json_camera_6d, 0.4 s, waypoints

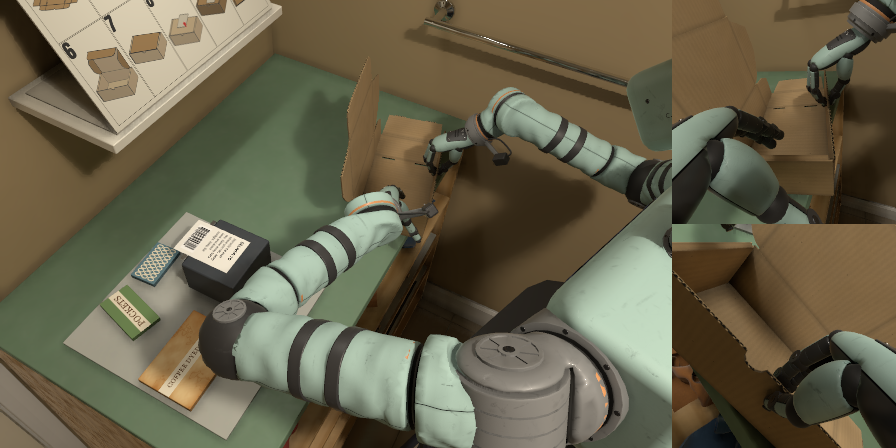R 214 -113 1152, -10 62 78, -97 -23 6, 0, tips 14 35 104, 19 45 104, 8 45 105. L 132 -14 1007, 51 41 75, 25 77 -59, 81, tips 13 10 103, 18 -89 104, 4 -90 106. Base. Camera 1695, 3 -63 -77
{"right": {"position": [0.214, -0.113, 1.152], "rotation": [-0.223, 0.752, -0.620, -0.970, -0.234, 0.065], "gripper": 0.000, "thumb": [0.014, 0.035, 0.104], "index": [0.019, 0.045, 0.104], "middle": [0.008, 0.045, 0.105]}, "left": {"position": [0.132, -0.014, 1.007], "rotation": [0.821, -0.489, -0.294, 0.248, 0.770, -0.587], "gripper": 0.081, "thumb": [0.013, 0.010, 0.103], "index": [0.018, -0.089, 0.104], "middle": [0.004, -0.090, 0.106]}, "base": [0.000, 0.000, 0.000]}

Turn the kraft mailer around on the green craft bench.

{"right": {"position": [0.215, -0.114, 1.153], "rotation": [-0.222, 0.751, -0.621, -0.970, -0.234, 0.064], "gripper": 0.000, "thumb": [0.016, 0.063, 0.088], "index": [0.016, 0.029, 0.095], "middle": [0.004, 0.035, 0.099]}, "left": {"position": [0.133, -0.014, 1.008], "rotation": [0.816, -0.498, -0.295, 0.256, 0.768, -0.588], "gripper": 0.081, "thumb": [0.013, 0.011, 0.103], "index": [0.018, -0.089, 0.104], "middle": [0.004, -0.090, 0.106]}, "base": [0.000, 0.000, 0.000]}
